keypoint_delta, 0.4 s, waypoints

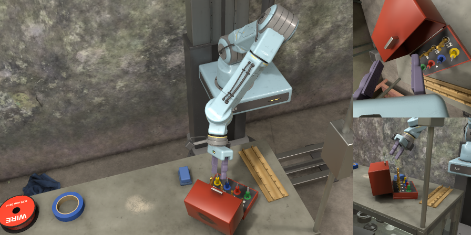R 54 1075 873, -10 83 -55, -40 47 78, 54. Camera 1250, -5 69 73, 100 7 0

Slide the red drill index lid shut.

R510473454497542546438482519
